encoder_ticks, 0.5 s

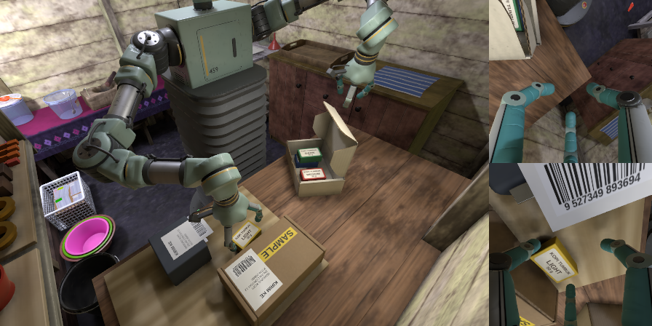R joints 62 48 -68 95 112 -107 -53, 502 -267 869, -3 13 -99, -65 75 11, 103, tips 0 -59 146, 52 30 147, -51 30 147. L joints 121 39 -128 104 145 -104 81, 439 284 1036, -22 22 -95, -97 6 24, 57, tips 0 37 147, 31 -18 146, -32 -18 146. Torso joints 396. Base. Camera 809 -439 1435, -60 42 -68, 62 78 -6
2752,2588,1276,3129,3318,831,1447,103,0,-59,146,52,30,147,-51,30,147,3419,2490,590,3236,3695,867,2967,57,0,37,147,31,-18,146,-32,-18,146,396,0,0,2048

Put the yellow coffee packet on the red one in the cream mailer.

2728,2582,1281,3117,3289,853,1426,96,0,-55,146,46,26,147,-46,26,147,3419,2491,590,3236,3695,867,2967,57,0,37,146,32,-19,146,-32,-18,147,396,0,0,2048
